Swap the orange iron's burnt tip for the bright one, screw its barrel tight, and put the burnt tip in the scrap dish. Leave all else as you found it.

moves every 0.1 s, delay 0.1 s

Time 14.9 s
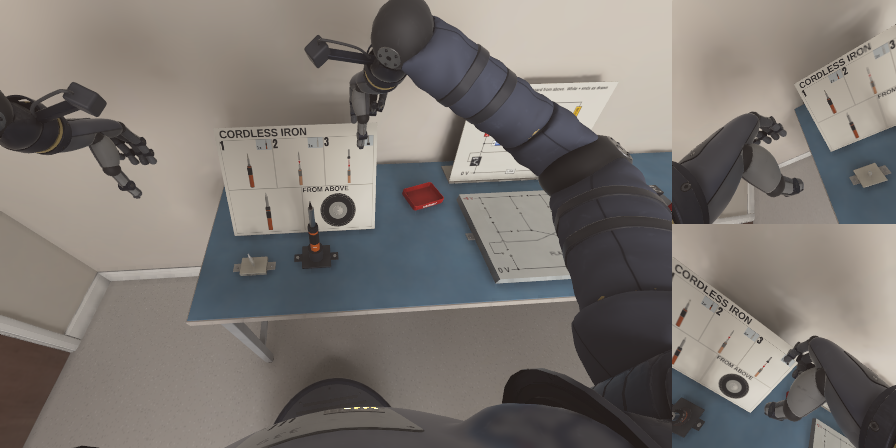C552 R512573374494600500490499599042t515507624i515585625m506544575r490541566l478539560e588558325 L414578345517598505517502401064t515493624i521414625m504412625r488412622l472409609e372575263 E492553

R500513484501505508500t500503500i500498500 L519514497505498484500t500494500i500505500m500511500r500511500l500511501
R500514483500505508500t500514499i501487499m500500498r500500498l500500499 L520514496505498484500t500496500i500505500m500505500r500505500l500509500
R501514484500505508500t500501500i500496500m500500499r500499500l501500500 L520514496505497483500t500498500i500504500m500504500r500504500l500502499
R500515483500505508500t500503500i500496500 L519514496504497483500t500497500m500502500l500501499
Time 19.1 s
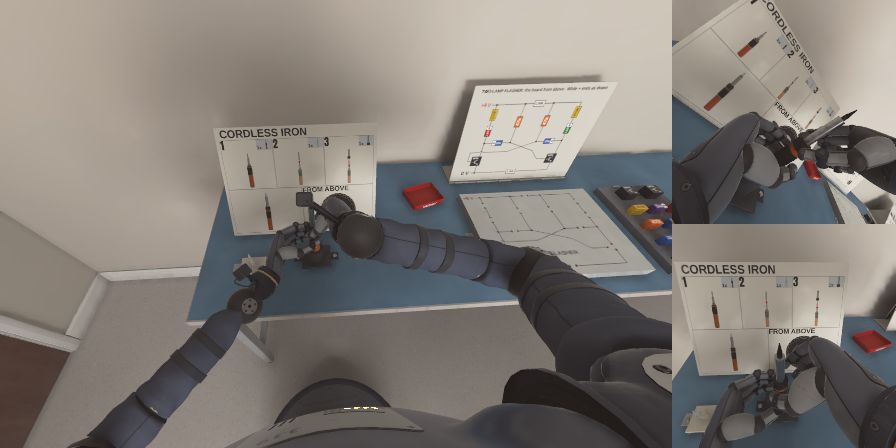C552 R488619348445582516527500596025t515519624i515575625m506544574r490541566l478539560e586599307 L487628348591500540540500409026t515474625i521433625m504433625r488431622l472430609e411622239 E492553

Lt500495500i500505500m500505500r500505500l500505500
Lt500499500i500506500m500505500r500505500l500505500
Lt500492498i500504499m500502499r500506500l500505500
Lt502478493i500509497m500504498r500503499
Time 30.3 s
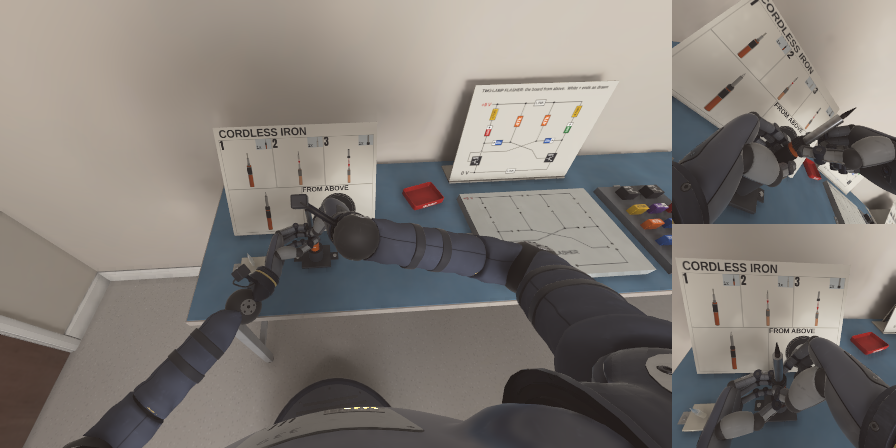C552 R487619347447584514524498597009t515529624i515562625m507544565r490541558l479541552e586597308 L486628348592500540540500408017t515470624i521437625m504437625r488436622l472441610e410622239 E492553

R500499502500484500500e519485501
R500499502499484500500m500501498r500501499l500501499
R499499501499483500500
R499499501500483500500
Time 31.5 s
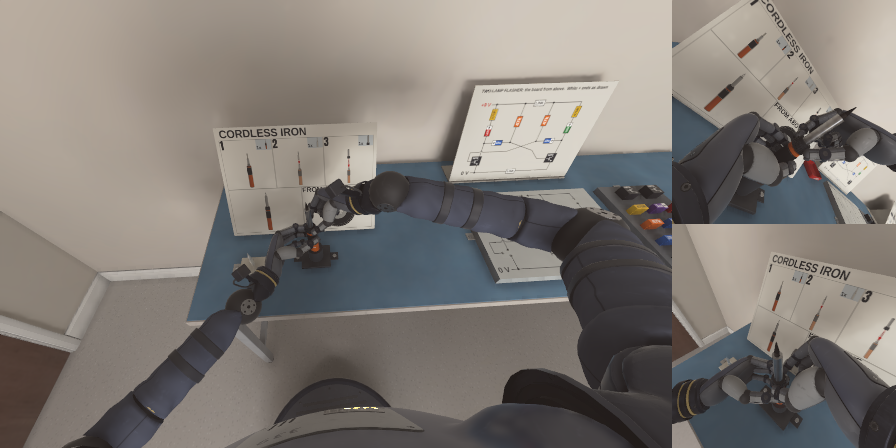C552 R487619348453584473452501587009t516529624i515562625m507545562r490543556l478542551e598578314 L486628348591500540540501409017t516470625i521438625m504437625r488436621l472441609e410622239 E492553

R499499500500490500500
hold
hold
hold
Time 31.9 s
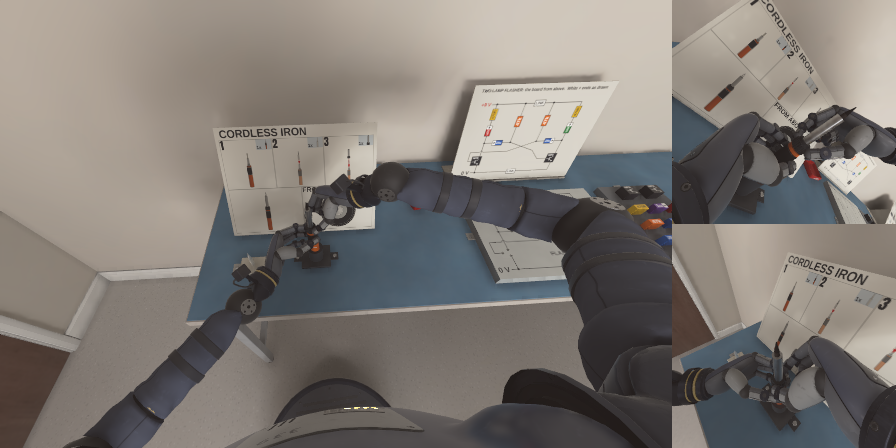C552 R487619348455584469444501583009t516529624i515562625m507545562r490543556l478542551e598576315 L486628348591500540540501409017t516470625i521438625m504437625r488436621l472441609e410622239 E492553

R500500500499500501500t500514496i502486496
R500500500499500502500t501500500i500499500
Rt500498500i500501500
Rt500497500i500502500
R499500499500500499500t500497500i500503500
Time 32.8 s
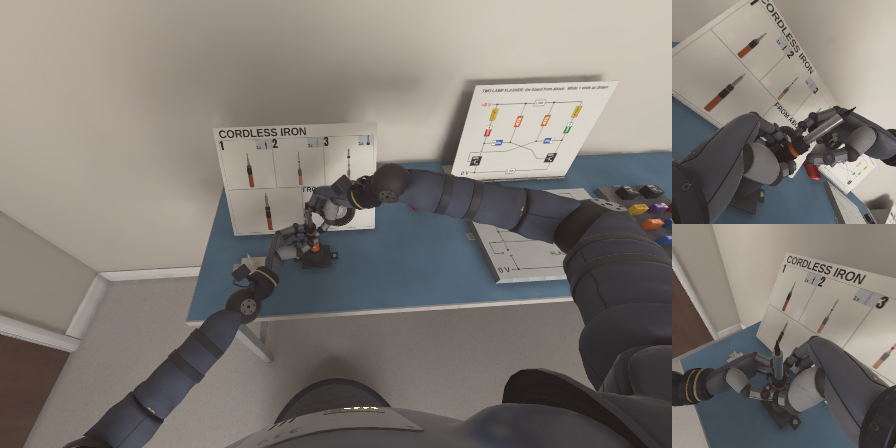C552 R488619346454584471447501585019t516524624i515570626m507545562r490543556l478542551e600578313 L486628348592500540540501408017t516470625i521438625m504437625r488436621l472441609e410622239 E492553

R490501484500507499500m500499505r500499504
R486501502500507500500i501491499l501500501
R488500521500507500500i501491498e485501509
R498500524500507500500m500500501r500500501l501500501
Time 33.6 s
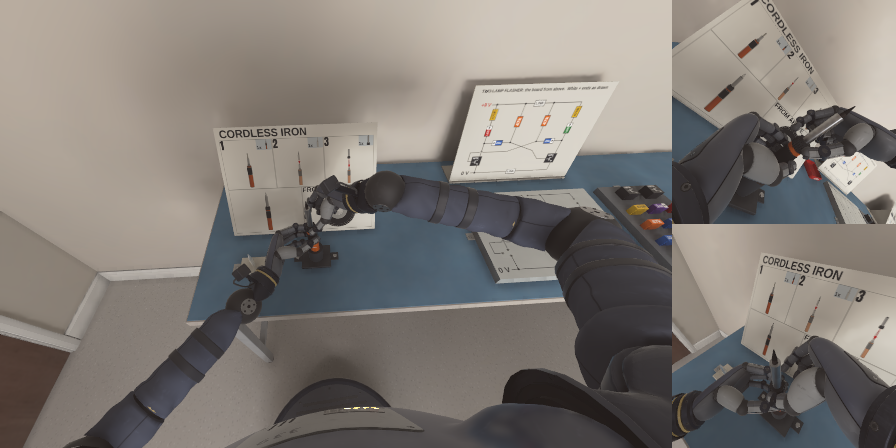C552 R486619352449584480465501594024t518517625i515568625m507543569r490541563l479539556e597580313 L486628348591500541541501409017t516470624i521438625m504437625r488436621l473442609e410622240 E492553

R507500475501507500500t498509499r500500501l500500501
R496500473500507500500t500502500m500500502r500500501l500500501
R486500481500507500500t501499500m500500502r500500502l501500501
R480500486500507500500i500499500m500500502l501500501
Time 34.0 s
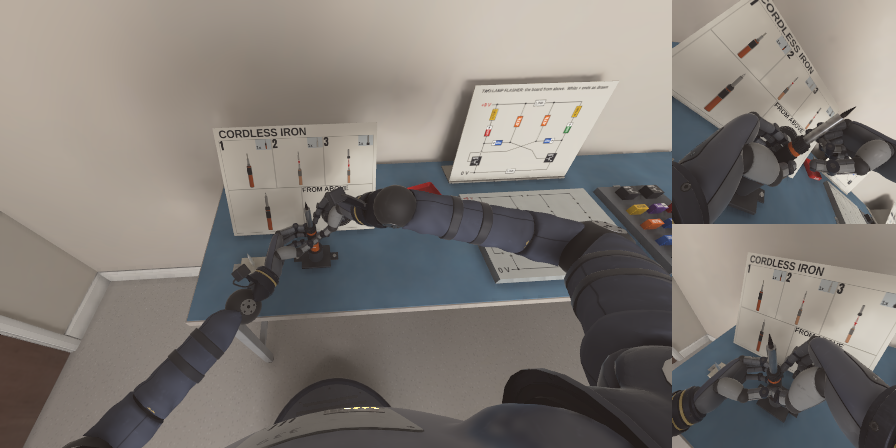C552 R490619346447584487476500597015t514526624i515570625m507543571r490541564l478539558e600584309 L486628348591500540540501409017t516470624i521438625m504437625r488436621l473442609e410622240 E492553

R479501489500507500500
R486501505500507500500i501491499l500500501e483506507
R495500522500507500500i501491499
R506499522500507500500
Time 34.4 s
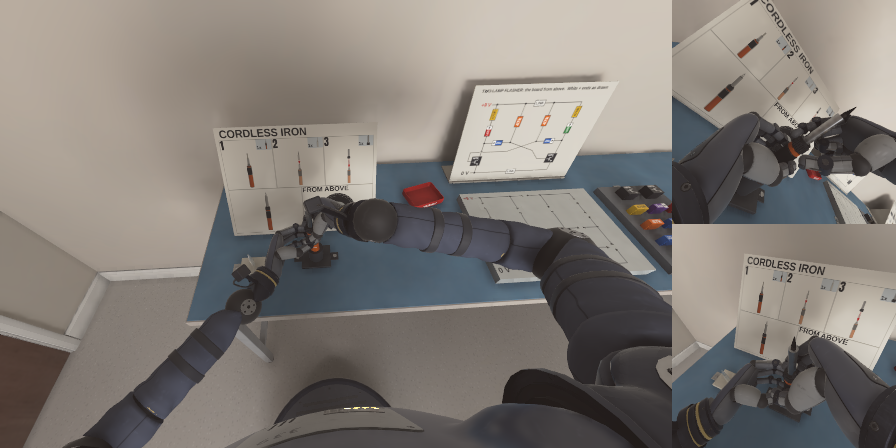C552 R483619344445584494487499599017t515525624i515571626m507543573r490541565l479539559e593589311 L486628348591500540540501409017t516470624i521438625m504437625r488436621l473442609e410622240 E492553

R515499513500507500500i500499500
R520498508501507499500i500502500
R519498506501507499500t497506499
R508500495501508500500t498509499
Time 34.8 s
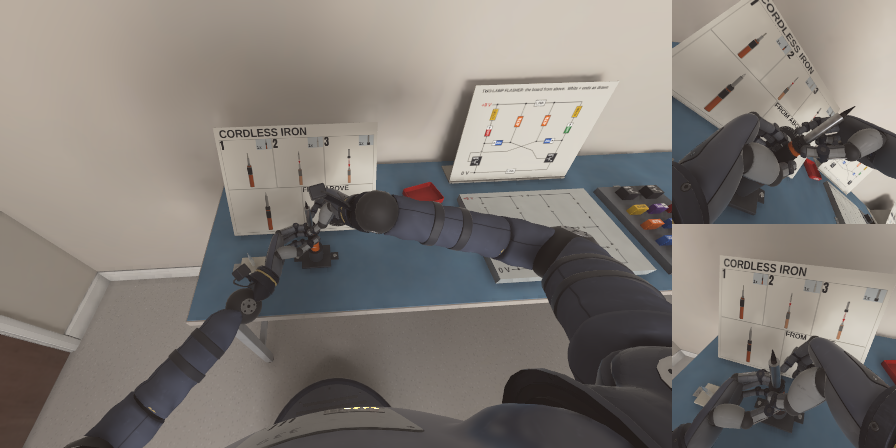C552 R488618351445584499497499600023t517517625i515568625m507543573r490541566l478539559e594589310 L486628348591500541541501409017t516469624i521438625m504437625r488436621l473442609e411622240 E492553

R495501482500507500500t499509499
R489500484500504500500
R490500494t500501500m500500501e491502504
R494500500t501498500
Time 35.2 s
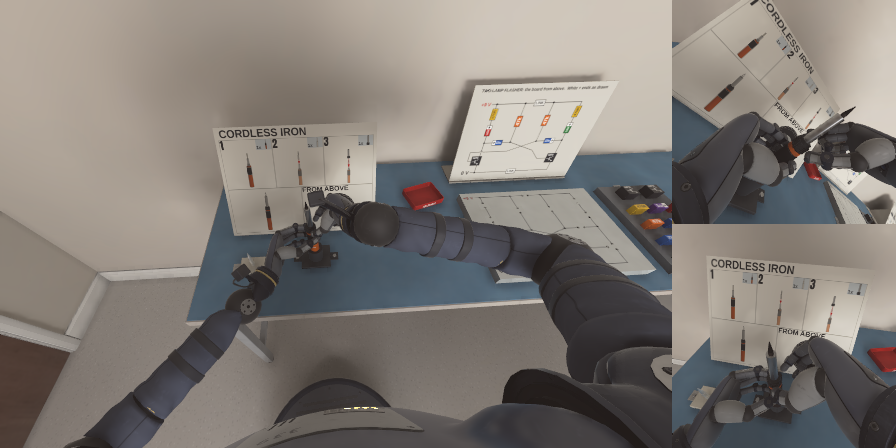C552 R488618347445583505507499600014t514527624i515569625m507543573r490541566l478539559e592592309 L486628348591500540540501409017t516470624i521438625m504437625r488436621l473442609e410622239 E492553

R497500501
R498500500
hold
hold
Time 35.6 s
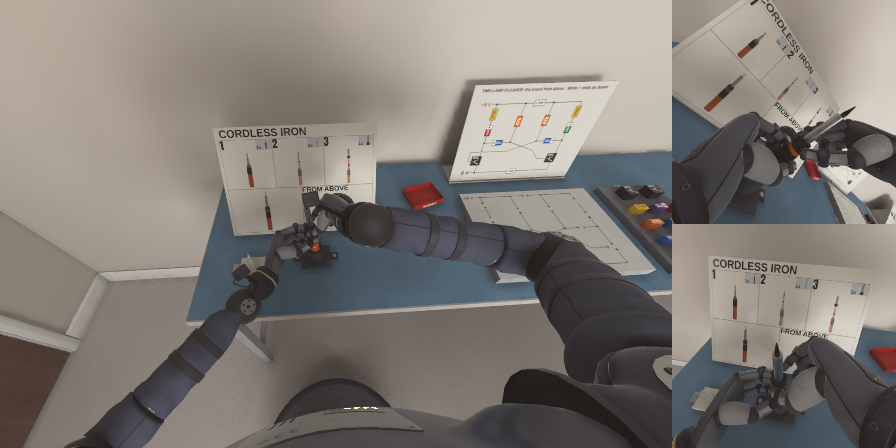C552 R487619348445584505507499600016t515525624i515569625m507543574r490541566l478539559e591592310 L486628348591500540540501409017t516470624i521438625m504437625r488436621l473442609e410622239 E492553

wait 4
R499499499
hold
hold
hold
R497499491
R494499484500500499500
R488500485
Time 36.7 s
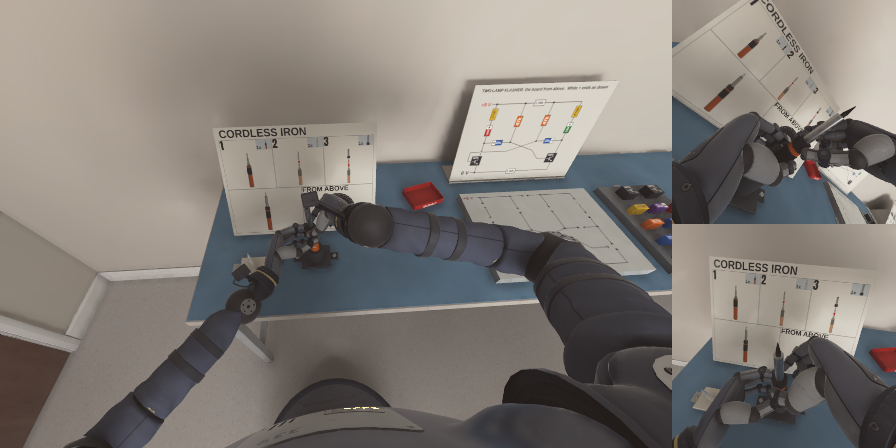C552 R486618346445583505507499600016t515525624i515570625m507543574r490541566l478539559e590592309 L486628348591500540540501409017t516470624i521438625m504437625r488436621l473442609e410622239 E492553

R483501492i500495500
R490501509i500491499
R501500524i500492499
R509499522e510490502 Lt501470488
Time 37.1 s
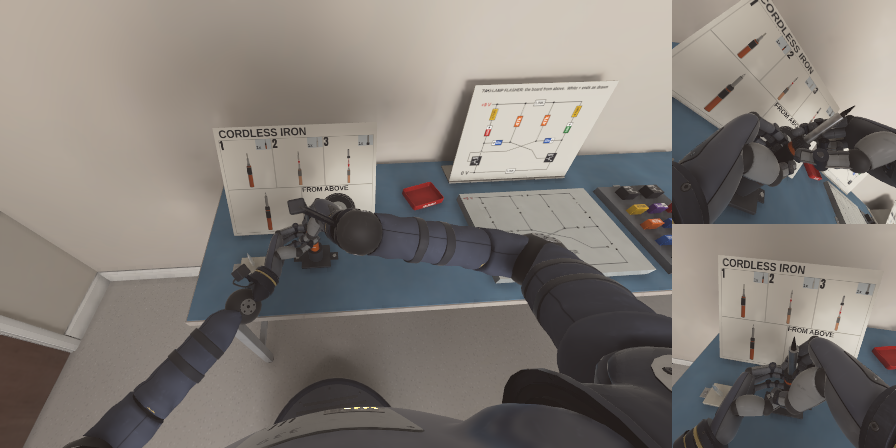C552 R483618346446584505507499600016t515525624i515569625m507543573r490541566l478539559e586593311 L486628348591501540540501409017t516470624i521438625m504437625r488436621l473442609e410622239 E492553

R516499511i500500501m499501501e516490498
R520498506i500502500e519492495
R520498504i500502500e518494494
R511499491t497509499e511499494
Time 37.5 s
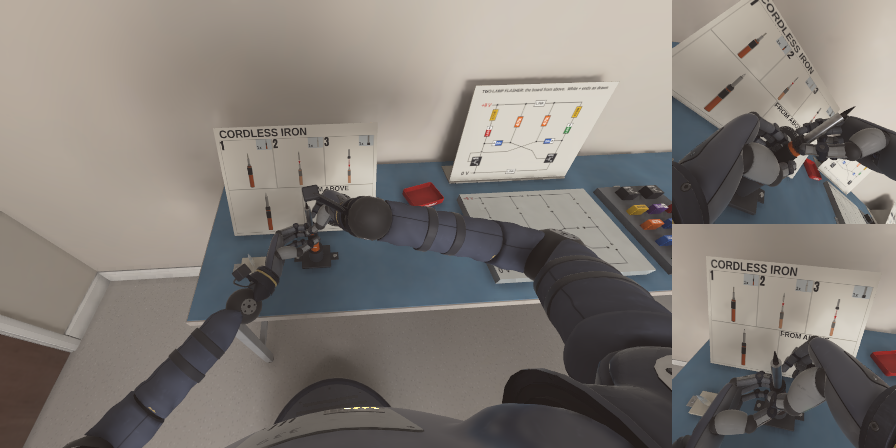C552 R488618351446584504507499600024t517517625i515568626m506543574r490541566l478539559e592591310 L486628348591500540540501409017t516470624i521438625m504437625r488436621l473442609e411622240 E492553

R498500476t499509499e501505495
R487500477t500503500e490508500
R481501487t500499500e483508505
R479501492
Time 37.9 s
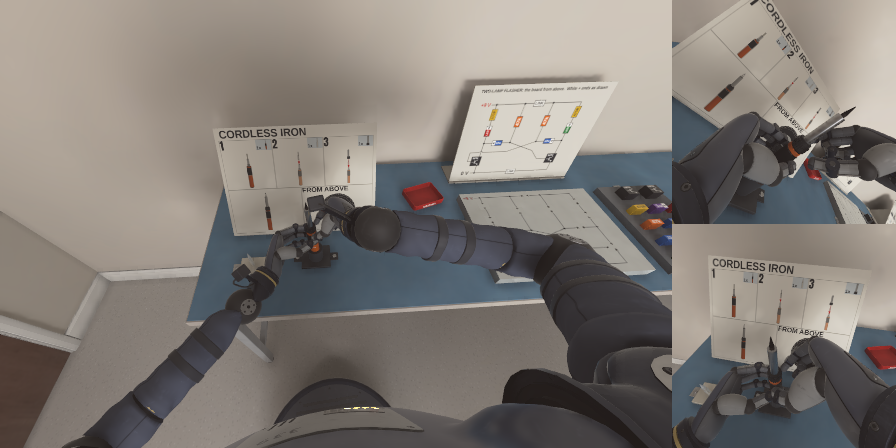C552 R489618345446584505507499600016t515526624i515571625m506544574r490541566l478539559e592592309 L486628348591500540540501409017t515470624i521438625m504437625r488436621l473442609e410622240 E492553

R479501494i501493499
R488501508i501490499
R500500524i501490499
R509499522
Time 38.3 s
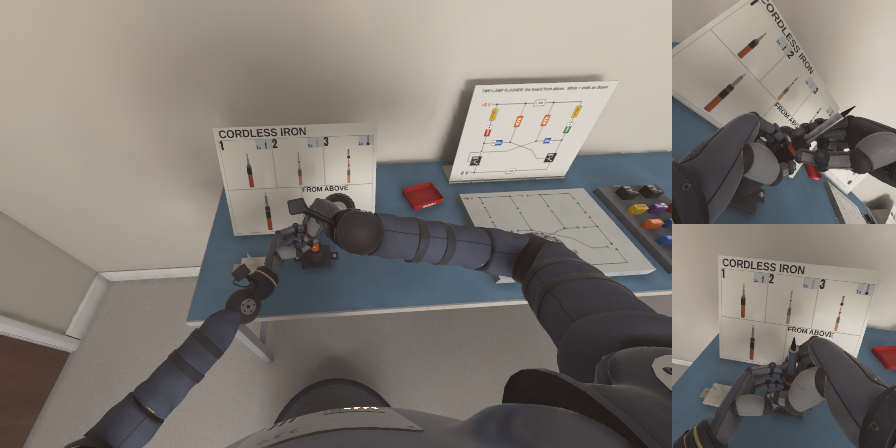C552 R482618345446584505507499600018t515524624i515572625m506543573r490541566l478539559e586594311 L486628348591500541541501409017t515470624i521438625m504437625r488436621l473442609e410622239 E492553

R516499512i500500501
R520498507e519491495
R520498504t497506499i499503500e519491495
R511499491t497509499e511498495
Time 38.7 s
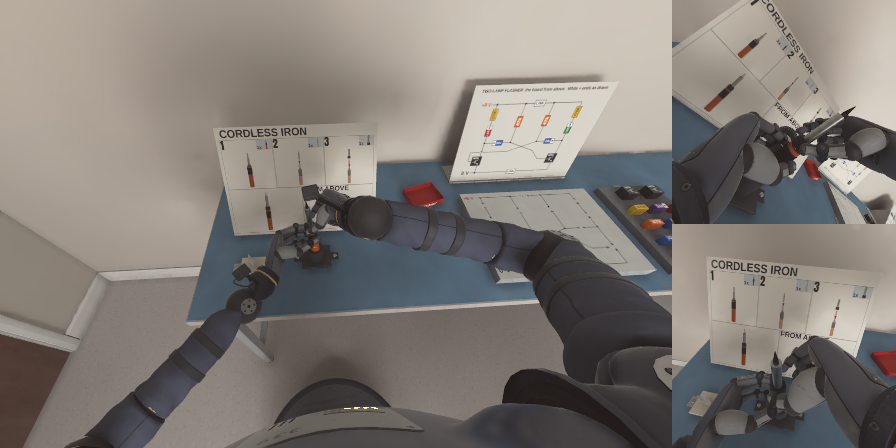C552 R489618351446584504507499600024t516517625i516568626m506544574r490541566l478539559e593590310 L486628348591500541541500409017t515470624i521438625m504437625r488436621l473442609e410622240 E492553

R498500476t499509499e501505496
R487500477t501503500
R481501487t501500500
R479501492t501498500
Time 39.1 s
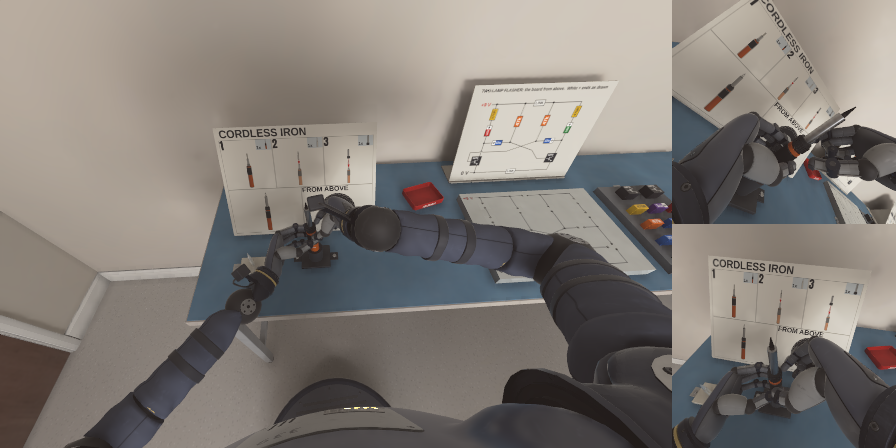C552 R489618345446584505507499600016t514526624i515571625m506544574r490541566l478539559e592592309 L486628348591500540540500409017t515470624i521438625m504437625r488436621l473442609e410622239 E492553

R479501494i501493500
R488501509i501490499 Lt503469487
R501500524i501490499
R509499522
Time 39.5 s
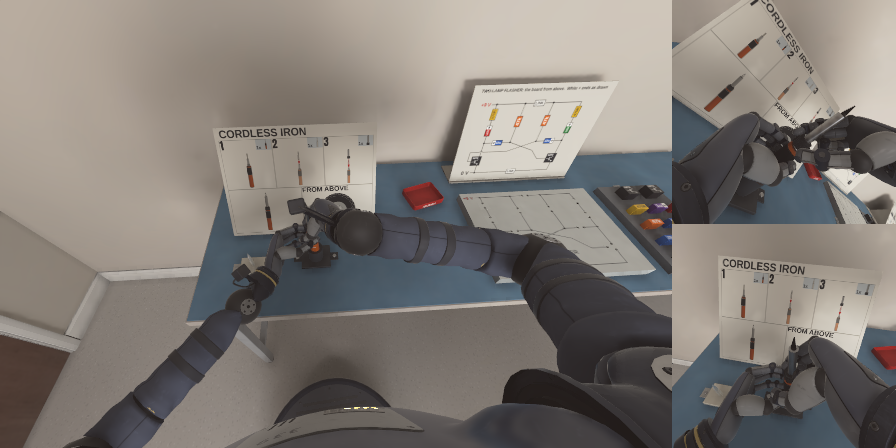C552 R482618345446584505507499600018t515525624i515572626m506543573r490541566l478539559e586594311 L486628348591500541541501409017t515470624i521438625m504437625r488436621l473442609e410622239 E492553

R516499512i500499500e516490498
R520498507i500502500e519490496
R520498504t497506500e518492495
R511499490t497509499
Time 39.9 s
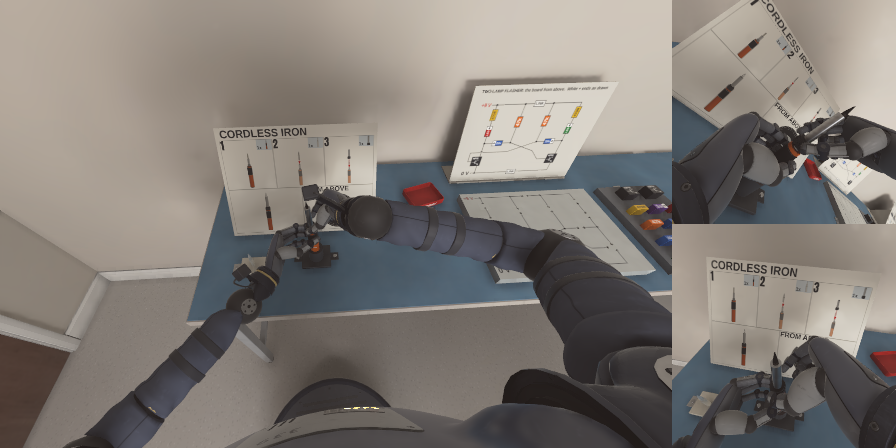C552 R489618351446584504507499600024t516517625i515568625m506544574r490541566l478539559e593590310 L486628348591500541541501409017t516469624i521438625m504437625r488436621l473442609e410622240 E492553

R498500476t498509499
R487500478t500503499
R481500488t501500500
R478501492t501498500
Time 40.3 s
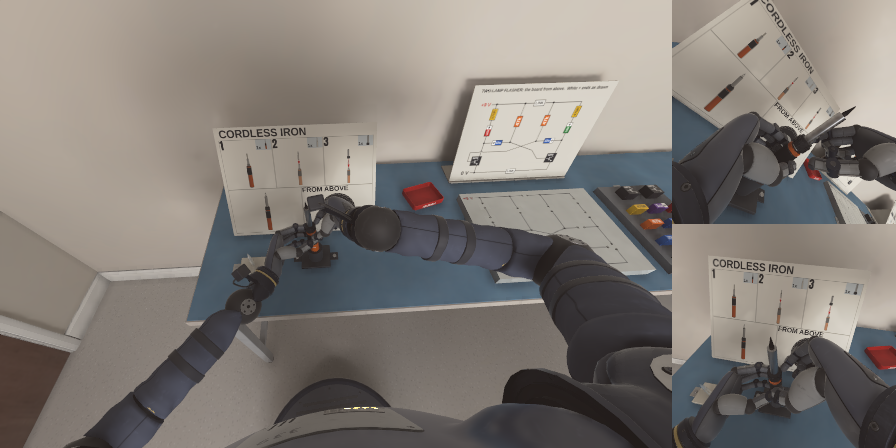C552 R488618345446584505508499600017t514526624i515573625m506544574r490541566l478539559e590593309 L486628348591501541541501409017t516470624i521438625m504437625r488436621l473442609e410622239 E492553

R479501494
R488501508i501490499e491497507
R501499524i500491499
R509499522
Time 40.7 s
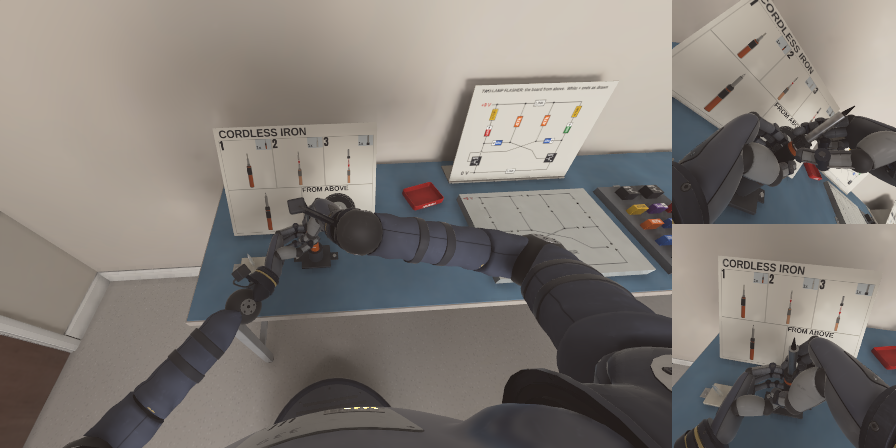C552 R482618345446584505507499600018t515524624i515572625m506543573r490541566l478539559e586594311 L486628348591501541541501409017t516469624i521438625m504437625r488436621l473442609e410622240 E492553

R516499512i499500500
R520499507
R520498504t497505500i500502501
R511499491t497509499
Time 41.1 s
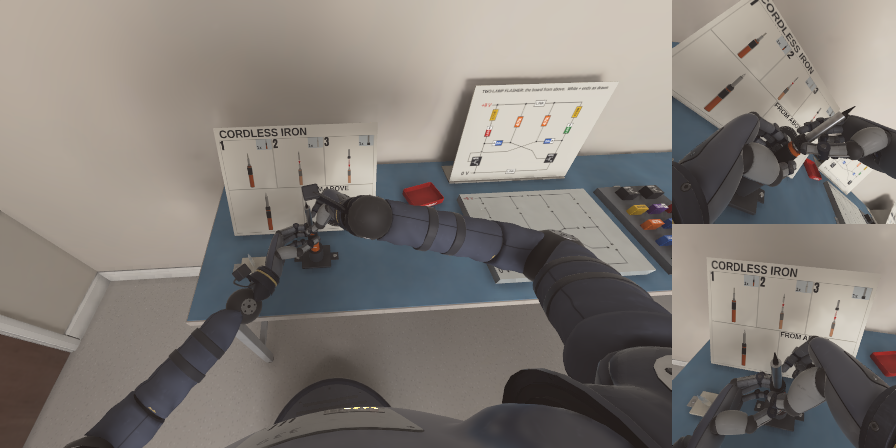C552 R488618351446584504506499600024t517517625i515568625m506544574r490541566l478539559e591591310 L486628348591500540540501409017t516469624i521438625m504437625r488436621l473442609e411622240 E492553

R498500476t498509499e501504497
R487501477t500503500e491506501 Lt502470488l499501500
R481500488t501500500
R478500492t501498500i500498499
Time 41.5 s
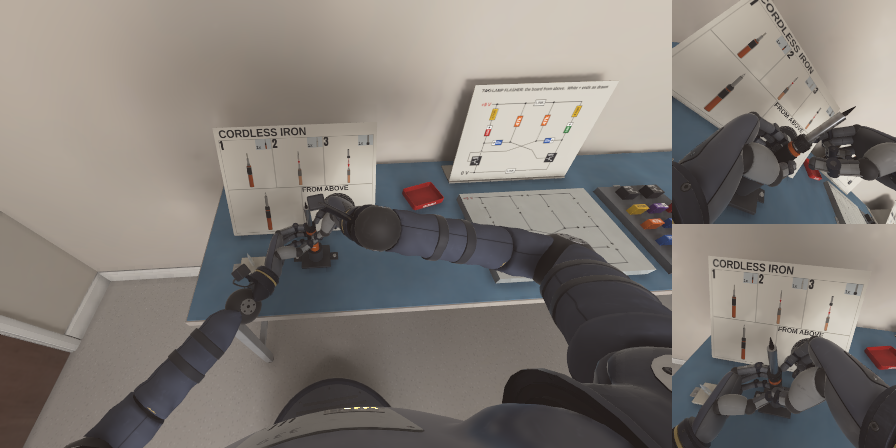C552 R488618345446584505508498600018t514526624i514573626m506544574r490541566l478539559e590593309 L486628348591501540540501409017t516470624i521438625m504437625r488436621l472442609e410622240 E492553

R479501494i501493499
R489501508i501490498
R501500524i501491498
R509499522
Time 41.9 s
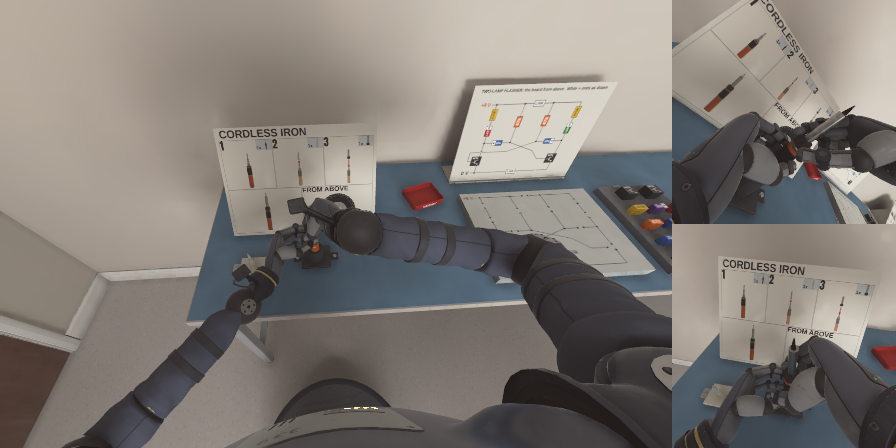C552 R482618345446584505507499600018t515524624i515571626m506543573r490541566l478539559e586594311 L486628348591501541541501409017t516470624i521438625m504437625r488436621l472442609e410622240 E492553

R516499512i500500501e516490499
R520498507
R520498504t497506500i499502501
R511499490t497510499
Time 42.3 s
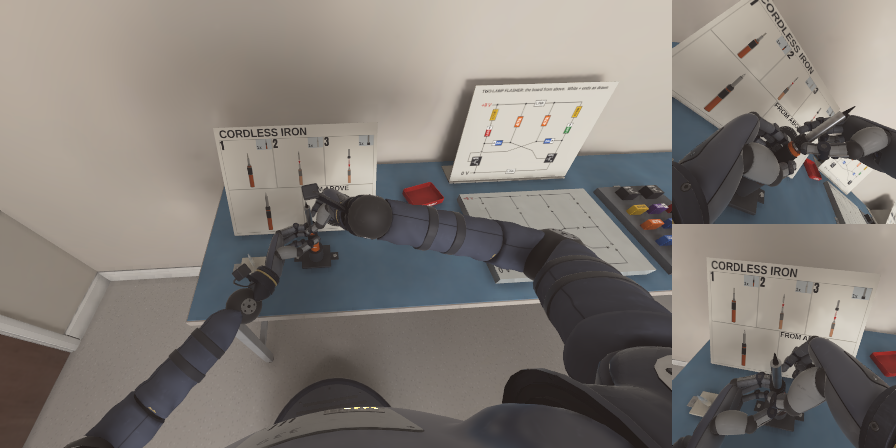C552 R488617351446584504506499600024t517517625i516568625m506544574r490541566l478539559e591591310 L486628348591500540540501409017t516470624i521438625m504437625r488436621l472442609e411622240 E492553

R498500475t499510499
R487500477t500503500
R481500488t500499500
R478501493e480505508
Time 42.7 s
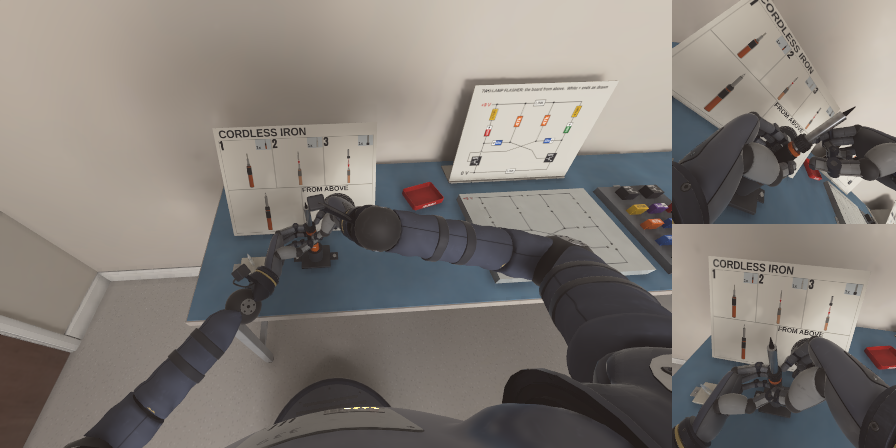C552 R489617345446584505507499600015t514527624i514571626m506544574r490541566l478539559e592593308 L486628348591501540540501409017t515470624i521438625m504437625r488436621l472442609e410622239 E492553

R479501493t501498500i502493499e482503507
R491501503i502490499
R504500515i501490499
R509499513i500492499 Ll501500500
